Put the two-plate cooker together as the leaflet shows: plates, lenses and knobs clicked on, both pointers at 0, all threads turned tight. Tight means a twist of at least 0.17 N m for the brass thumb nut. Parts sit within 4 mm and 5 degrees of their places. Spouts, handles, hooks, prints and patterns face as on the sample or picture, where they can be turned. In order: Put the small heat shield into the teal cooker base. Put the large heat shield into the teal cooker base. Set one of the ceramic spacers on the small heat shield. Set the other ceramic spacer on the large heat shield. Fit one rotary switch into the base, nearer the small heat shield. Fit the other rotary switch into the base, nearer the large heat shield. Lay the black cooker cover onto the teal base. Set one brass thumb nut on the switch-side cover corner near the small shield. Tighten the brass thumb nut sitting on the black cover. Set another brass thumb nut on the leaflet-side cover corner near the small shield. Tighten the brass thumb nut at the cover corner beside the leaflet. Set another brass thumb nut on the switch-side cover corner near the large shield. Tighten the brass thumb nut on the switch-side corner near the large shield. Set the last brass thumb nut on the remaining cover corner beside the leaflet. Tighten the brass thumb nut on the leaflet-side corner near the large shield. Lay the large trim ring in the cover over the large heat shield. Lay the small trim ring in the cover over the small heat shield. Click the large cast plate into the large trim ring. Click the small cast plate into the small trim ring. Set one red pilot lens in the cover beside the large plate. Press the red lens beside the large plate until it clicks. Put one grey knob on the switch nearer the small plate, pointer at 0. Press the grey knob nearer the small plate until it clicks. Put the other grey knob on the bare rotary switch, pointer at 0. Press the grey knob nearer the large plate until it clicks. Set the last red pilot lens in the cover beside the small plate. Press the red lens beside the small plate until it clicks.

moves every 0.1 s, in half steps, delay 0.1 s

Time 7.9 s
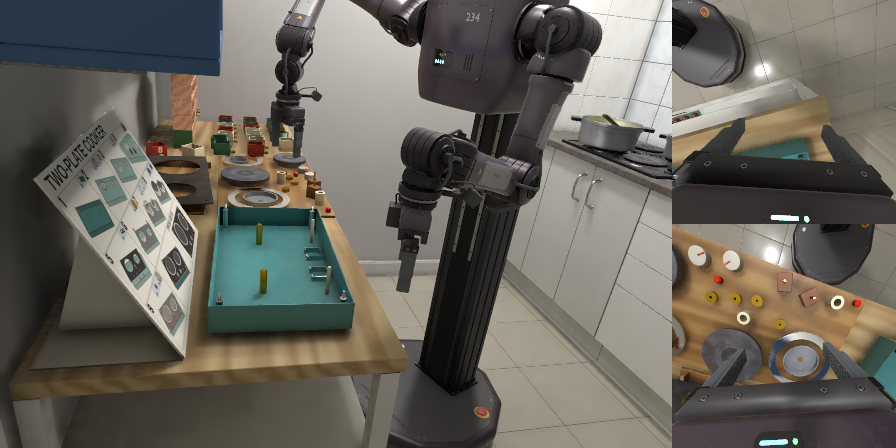C524 R474595581500600500557500418110e494475633 L542605432498600498484497401110e605575494

L516504499
hold
hold
hold
L504498499
R502498500498498502500
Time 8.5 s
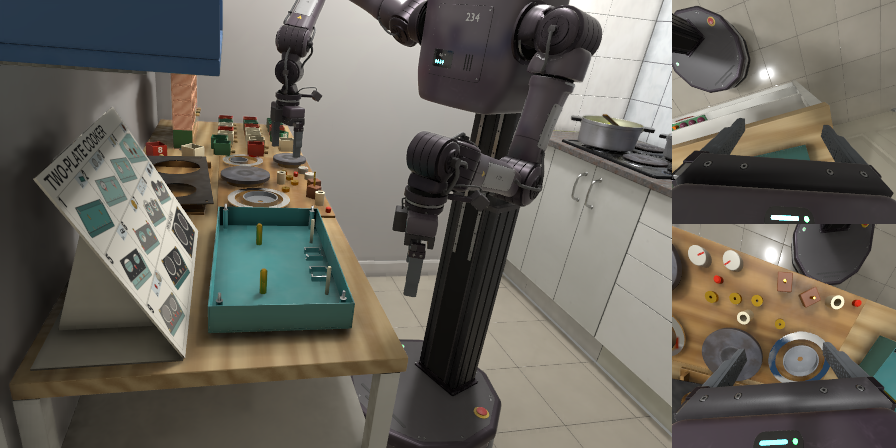C524 R474595581500600500557500418110e494475633 L544605432500600500483500402110e606575494

R499500496496496503500
R497504494495492505500
R493508493493490507500e501516514
R490508492492488510500e505522526
R488508490488484512500e507526527
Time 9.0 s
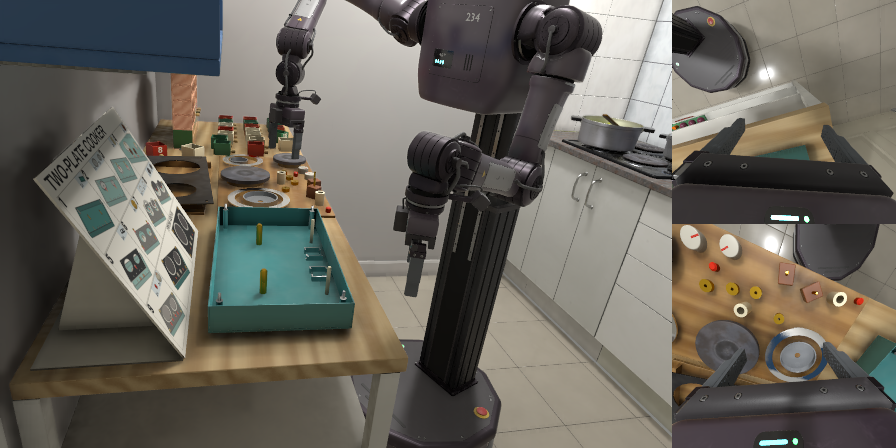C524 R473597580496600495563499422110e494477635 L545605432500600500483500402110e607576494

R486508488489482516500e508530529
R483508487490480520500e510536533
R481508485490480522500e515542538
R477508488490480524500e520548539
R476506490491480528500e523550538
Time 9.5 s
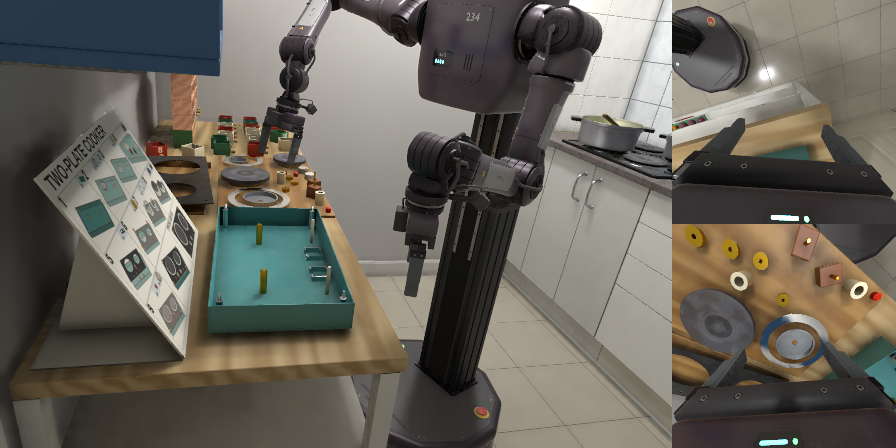C524 R467599576481597483576504435110e498486645 L544605432500600500483500402110e607575494

R476504492495482529500e528556540
R477504496500484533500e531564537
R476502502504486534500e539562535
R479500508508488533500e543568533
R483500517512490532500e550570529
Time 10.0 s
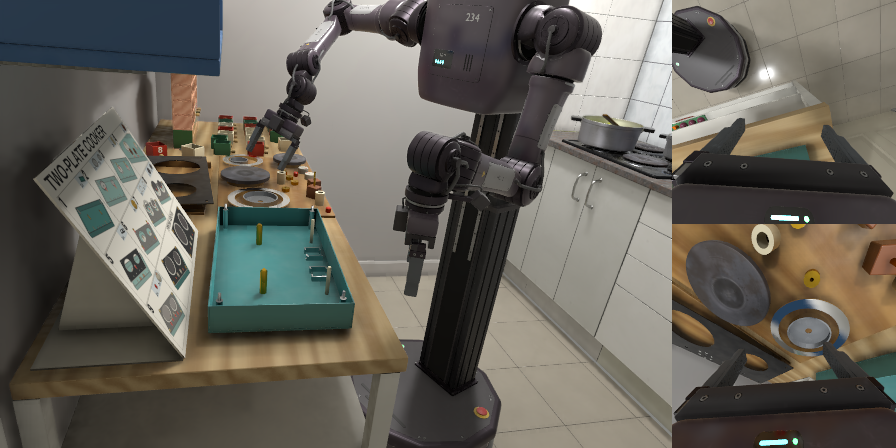C524 R460601575457587478581527448110e507504656 L544605432500600500483500402110e606576494

R488500521518492529500e553576523
R496504533525496524500e558578518
R502504534528498521500e561580511
R514508540533502514500e566582504
R522510543536504507500e568584493
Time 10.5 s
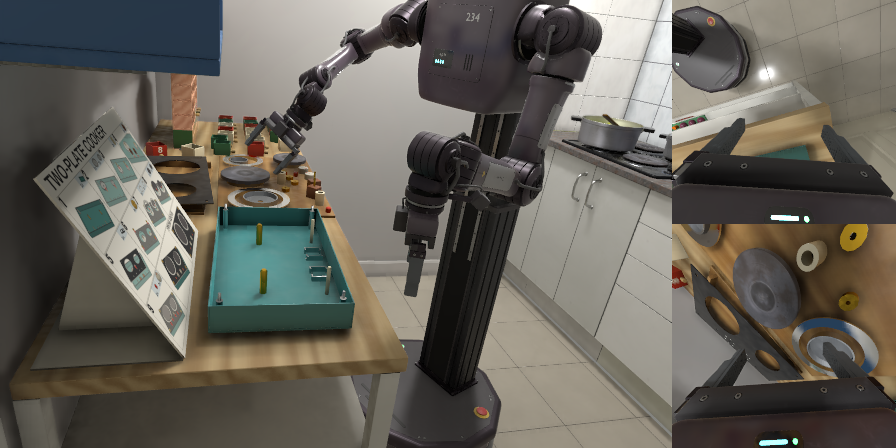C524 R457603583438579493574555461110e522524662 L544605432500600500483500402110e606575494

R528510542536504499500e568580485
R532512541535504491500e567580475
R531510535532506488500e561576466
R527512525529506482500e554578453
R520510510522506478500e546578441
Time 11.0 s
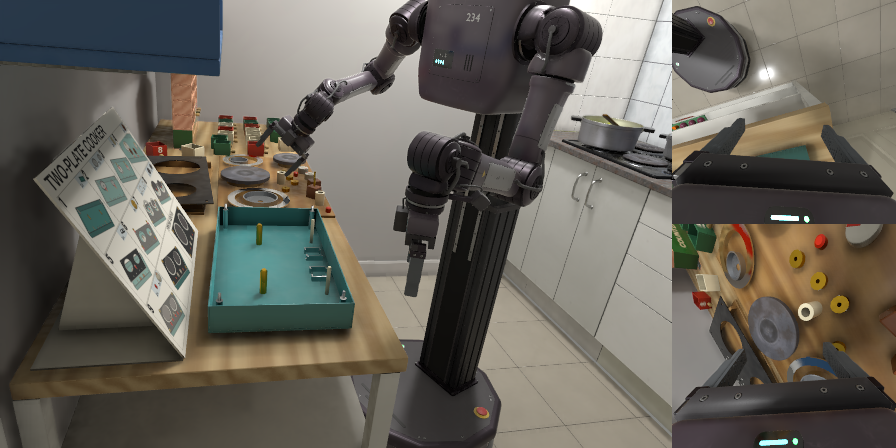C524 R465606594444580522576560476110e541546658 L545605432500600500483500402110e606576494

R513510495516504475500e534574431
R508510480507502474500e522570421
R502508465501498473500e510564415
R499506453497496474500e501556410
R501506441493492475500e495548407
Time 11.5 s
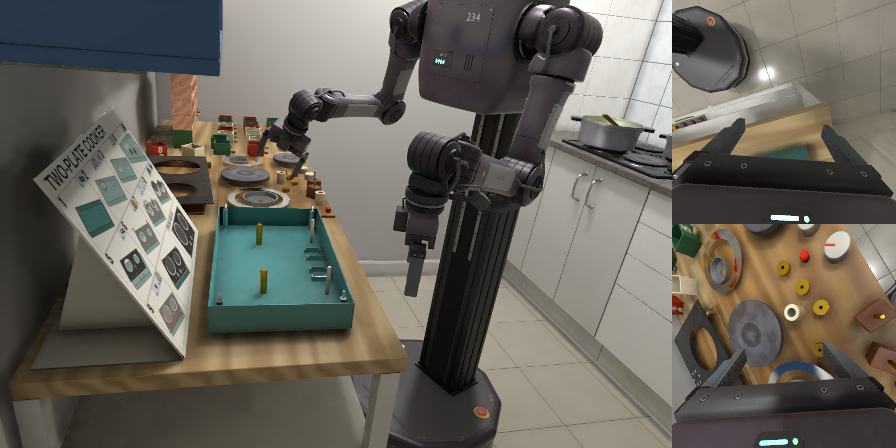C524 R467609588466589529589541479110e550566638 L544605432500600500483500402110e606575494

R504502432489488474500e493538408
R507498428485486474500e491530410
R508494425485486476500
R511490429486484480500
R511488431485482483500e491508430
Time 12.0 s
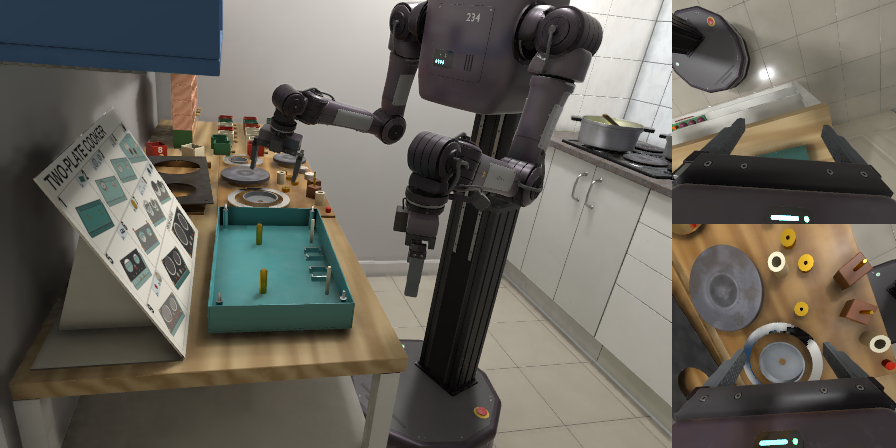C524 R468609569486598515598516488110e549576612 L545605432500600500483500402110e606576494

R512486437487484484500
R512486443487486486500
R512488453488488490500
R509490464492490491500
R507490474495492495500e490498479
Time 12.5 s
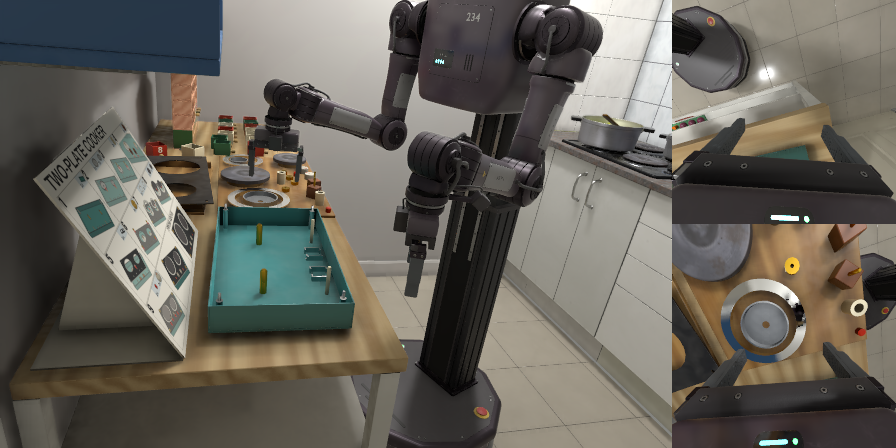C524 R471606553498600502600502500110e547577596 L545605432500600500483500402110e607575494

R504494487496496499500e492498491
R502496498498498498500e495500495
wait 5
R502500502
hold
hold
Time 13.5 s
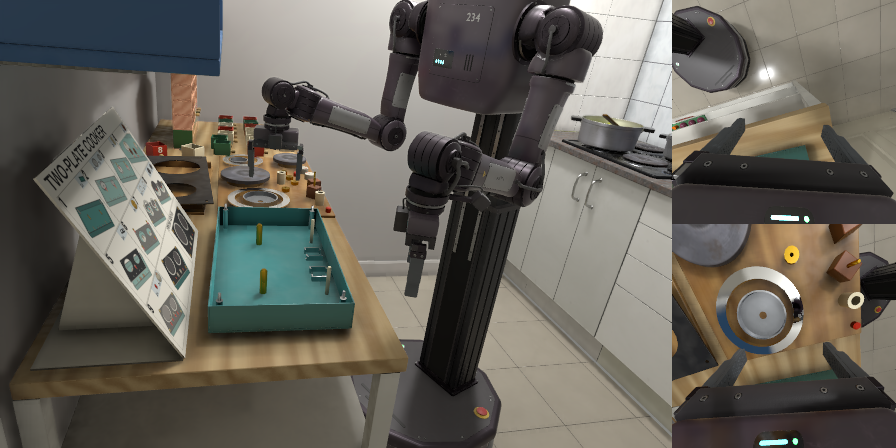C524 R471605550500600500600500504110e546577593 L545605432500600500483500402110e606576494

R491500526500498500460
R479500553500494500460
R468500581500490502460
R460500603500488502500
R459500618500488500500
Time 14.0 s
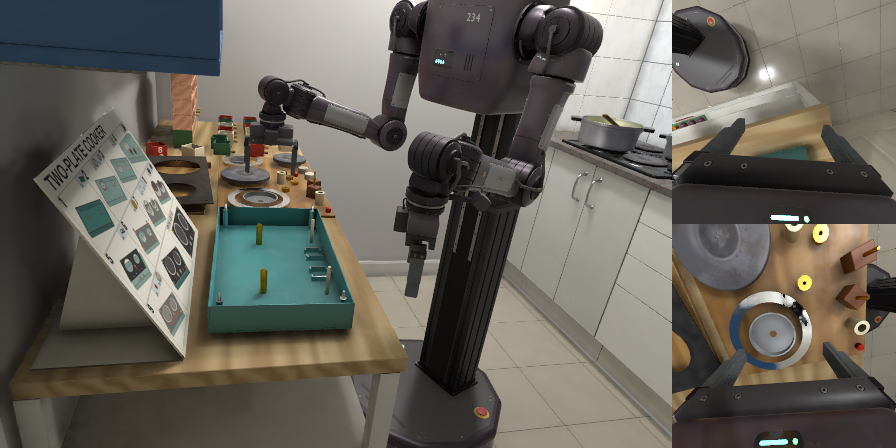C524 R466606563500600500600500509103e547577594 L545605432500600500483500402110e606576494

R460500622500490500460
R462500621500490502460
R462502621502488502460
R460500622502488500460
R460500622500488500465
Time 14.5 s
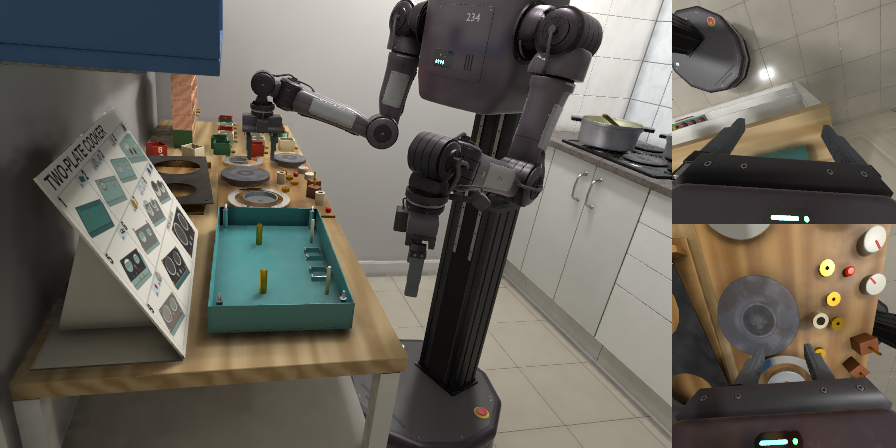C524 R453606600501600500598499521041e540576595 L545605432500600500483500402110e606576494

R459500620500488502500
R457498620502488502500
R457498618502488502500
R459502618500488502500
R463512609500488500500
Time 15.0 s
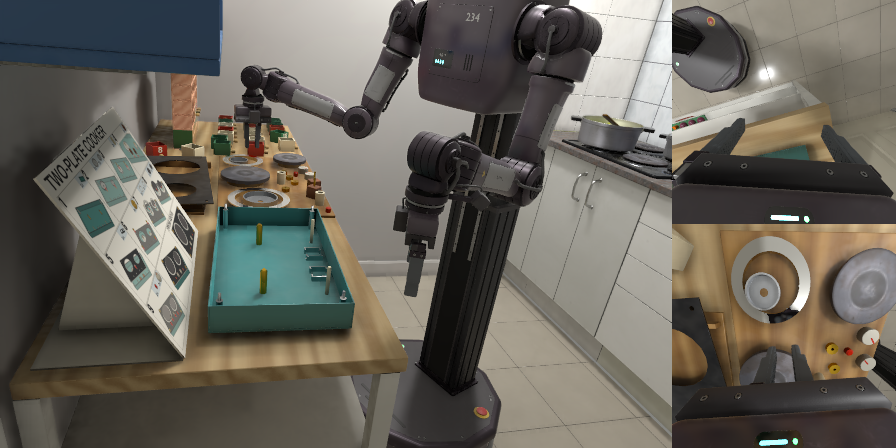C524 R443607630500600499595500531021e528573601 L544605432500600500483500402110e606576494

R469522593502490502500
R482534556502494502500
R496538521
R503524504
hold
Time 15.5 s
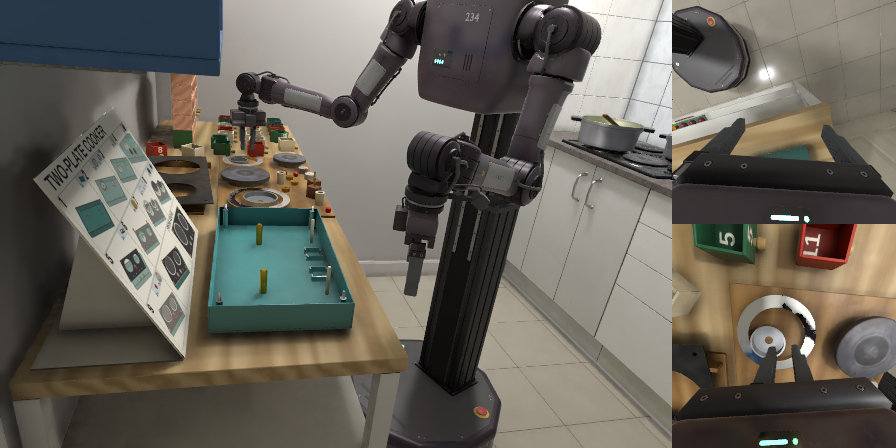C524 R437615647501600499593500537021e519567612 L544605432500600500483500402110e606576494

hold
R502500500
hold
R502502500
R504518499
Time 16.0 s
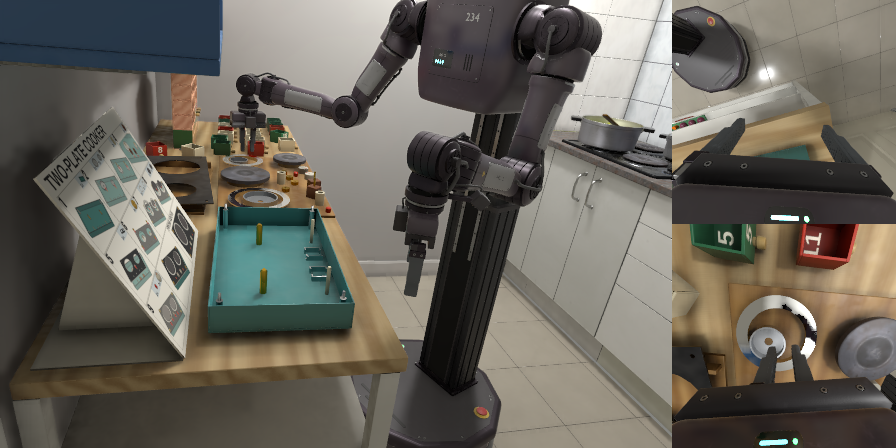C524 R437616647500600500593500537021e520568612 L544605432500600500483500402110e606576494

R504536501
R502542502
R502536500
R502520500
hold
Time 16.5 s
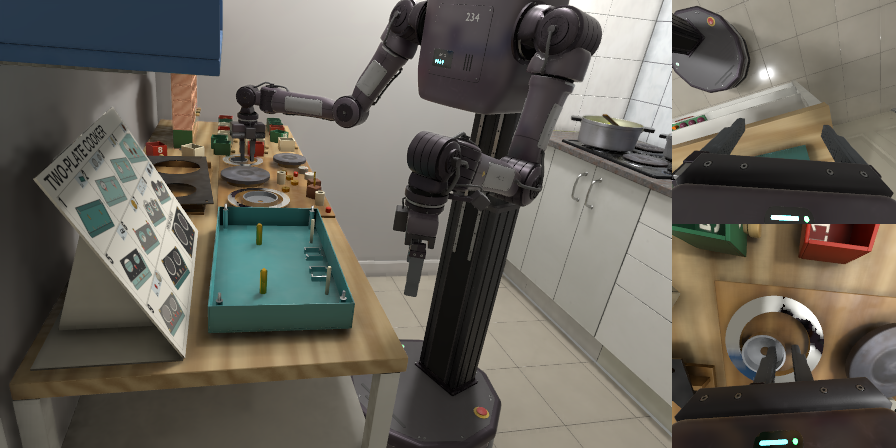C524 R437625647500600500593500537021e520568613 L544605432500600500483500402110e606576494

hold
R504496499500500500479
hold
hold
hold
hold
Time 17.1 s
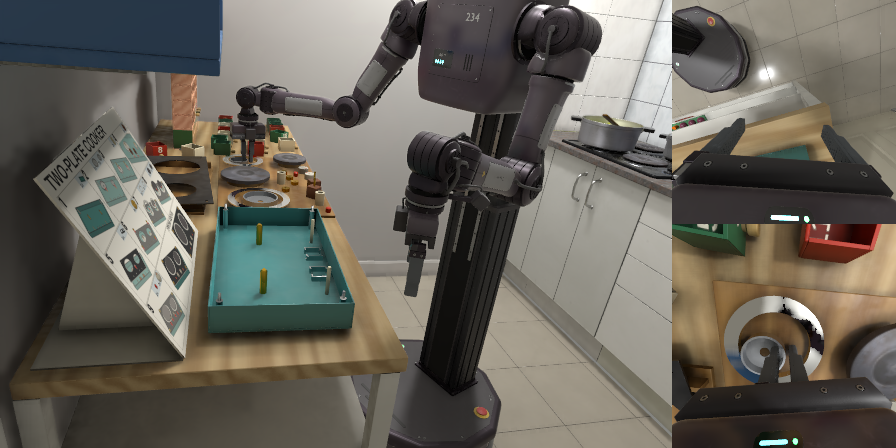C524 R437626647500600500593500537006e520568614 L544605432500600500483500402110e606576494

hold
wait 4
R502496498
hold
R504496497
hold
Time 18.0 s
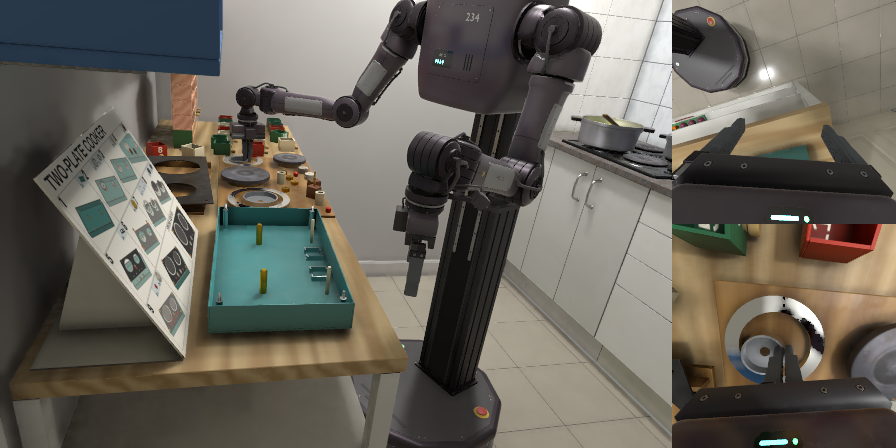C524 R437625647500600500593500537003e520568614 L544605432500600500483500402110e606576494

hold
R502472500
R502444500
R504422497
R506414489
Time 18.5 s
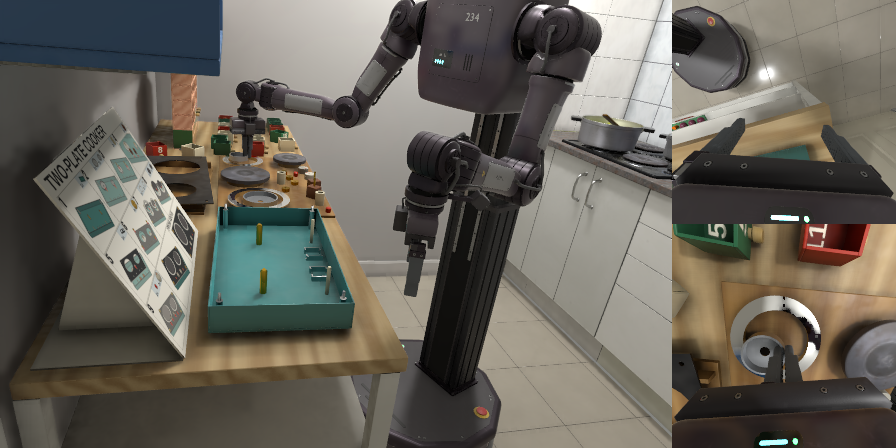C524 R437619647500600500593500537003e520568613 L544605432500600500483500402110e606576494

R515426452
R526450412
R533474386e542524451 L502500500
R536490377
R536500375
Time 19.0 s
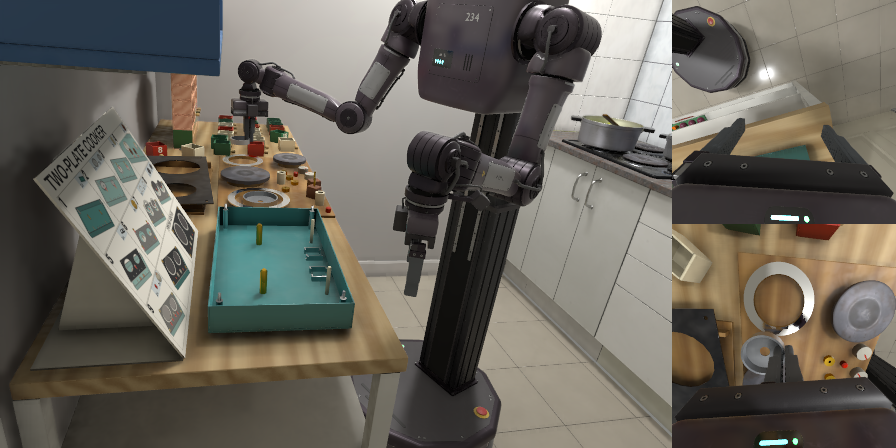C524 R441603630500600500593500537003e524571603 L544605432500600500483500402110e606575494

R536502375
R536500375
R536498375
R536498375
R534500378
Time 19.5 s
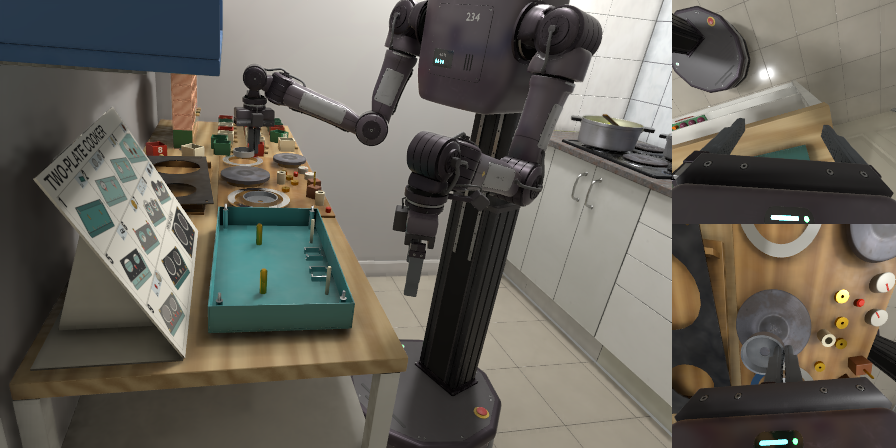C524 R450603595500600500593500537003e536575593 L544605432500600500483500402110e607575494

R534500378
R534500378
R534500376
R534498376
R534498378
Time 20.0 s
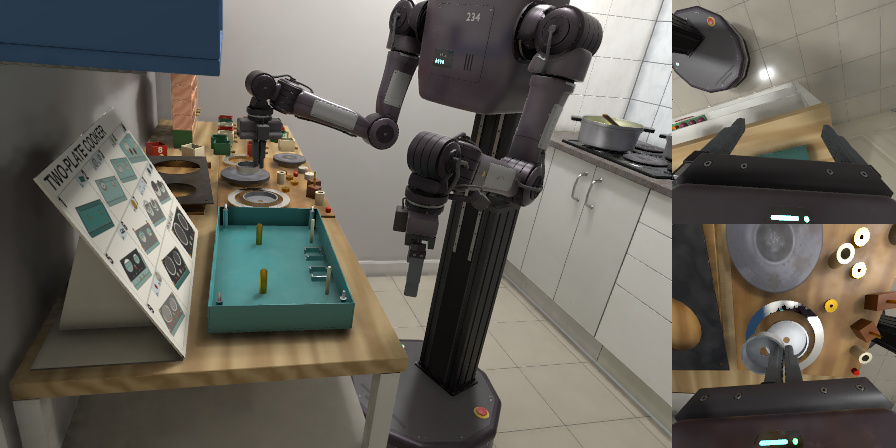C524 R459604561500600501593500537003e541576589 L544605432500600500483500402110e607575494

R534498378
R534498378
R534498378
R534498378
R534500380
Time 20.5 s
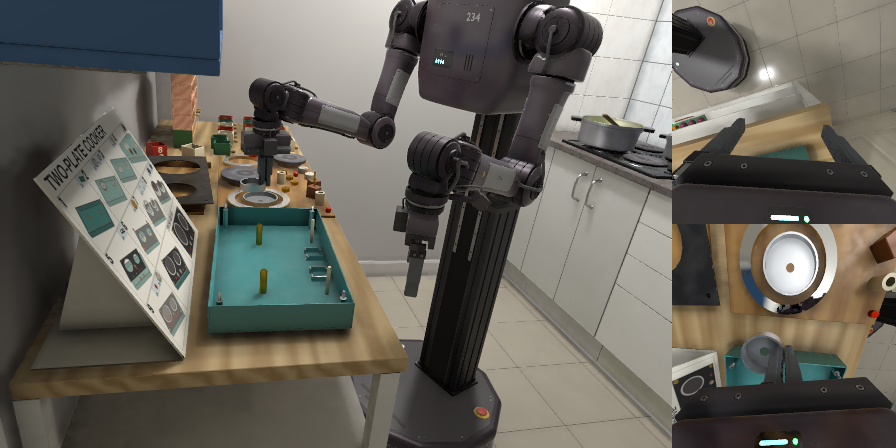C524 R468604526500600501593499537003e536573580 L544605432500600500483500402110e607575494

R533504384
R529510395
R519522429
R510534468
R503524493
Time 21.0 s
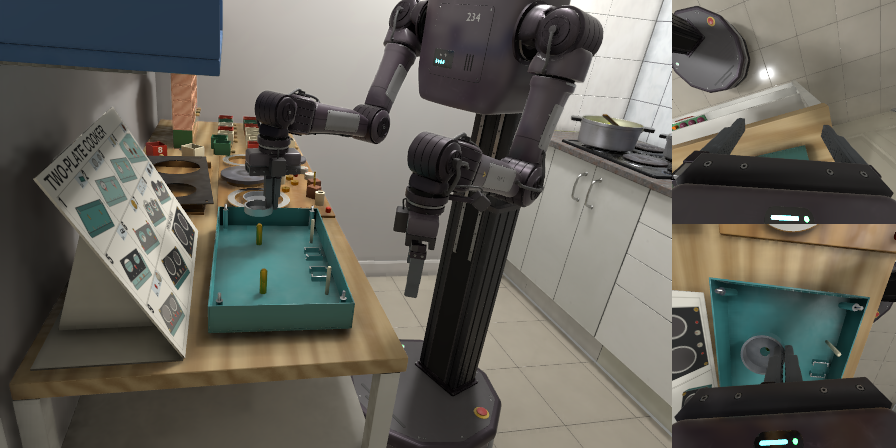C524 R476608496500600501593499537003e531566567 L545606431500600500483500402110e607575494

R500506502
hold
hold
hold
hold
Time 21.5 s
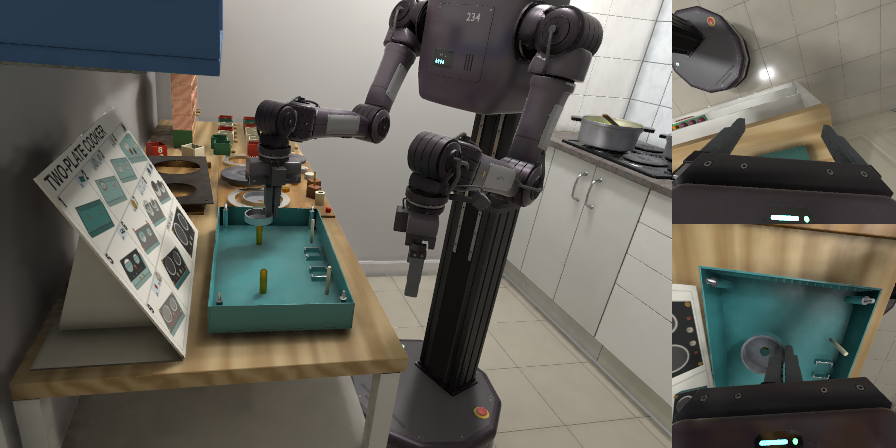C524 R476610495500600500593500537003e531566567 L545605432500600500483500402110e607575494

R499500504
R499500506
hold
hold
hold
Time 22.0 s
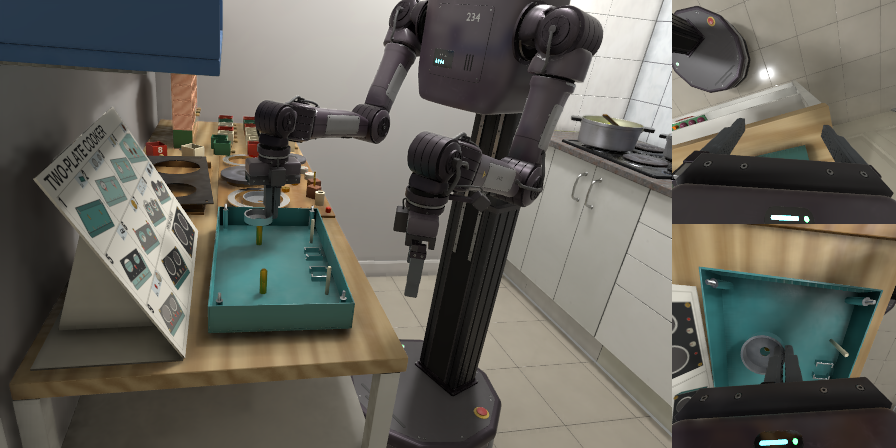C524 R476610496500600500593500537003e531567567 L545605432499600500483500402110e607575494

R505506503
R507514503
R505518503
R503518504
R502526502
R500534502
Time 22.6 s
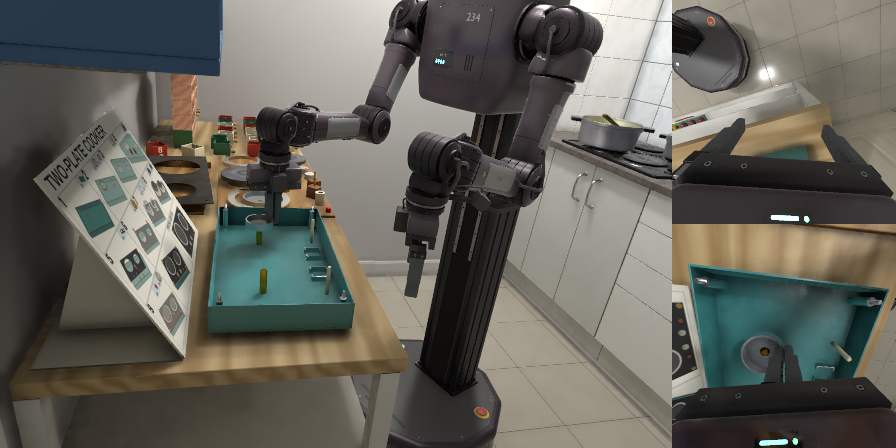C524 R476614496500600500593500537003e531567568 L545605432499600500483500402110e607575494

R501536504
R501534504
R502528502
R502518502
R500508502
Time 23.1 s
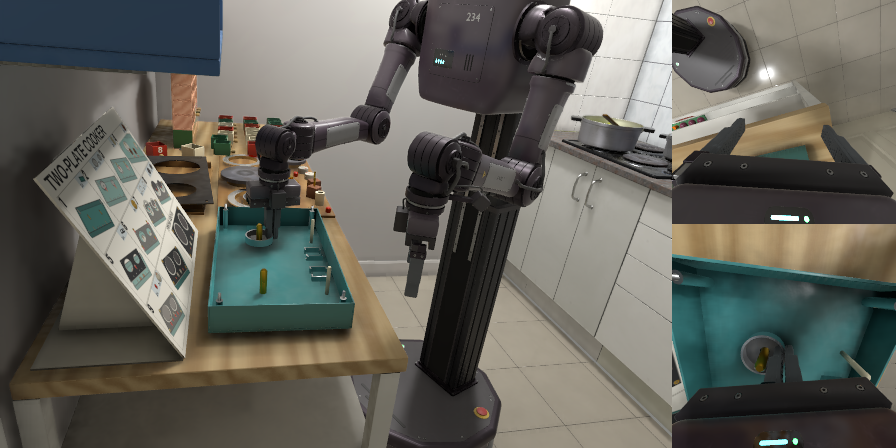C524 R476623496500600500593500537003e531567568 L545605432500600500483500402110e607575494

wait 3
R500498502500500500510
R502498502500500500508
hold
hold
R501498504
